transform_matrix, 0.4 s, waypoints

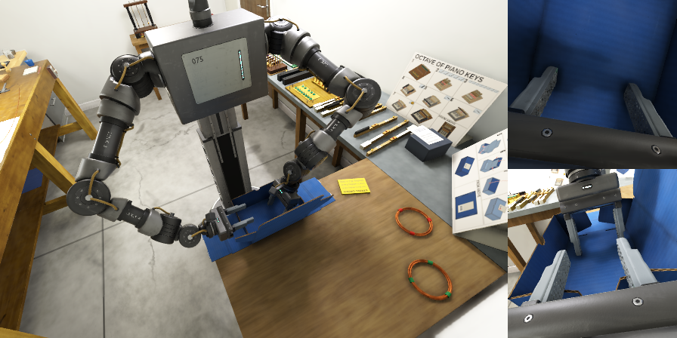R 424 -93 903, 1 99 -13, 100 -1 2, 56. L 429 25 838, 1 -43 -90, -100 -2 0, 79. Base. Camera 887 -210 1632, -64 24 -73, 44 89 -10
right matrix: -0.015 1.000 0.008 0.424 0.131 -0.006 0.991 -0.093 0.991 0.016 -0.131 0.903; gripper: 0.056
left matrix: 0.017 -1.000 0.011 0.429 -0.902 -0.020 -0.430 0.025 0.431 -0.003 -0.903 0.838; gripper: 0.079
base: 0.000 0.000 0.000

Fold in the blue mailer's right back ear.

right matrix: 0.010 1.000 0.013 0.423 0.133 -0.015 0.991 -0.086 0.991 -0.008 -0.133 0.885; gripper: 0.029
left matrix: 0.017 -1.000 0.003 0.425 -0.906 -0.016 -0.423 0.026 0.423 0.004 -0.906 0.824; gripper: 0.080
base: 0.000 0.000 -0.001
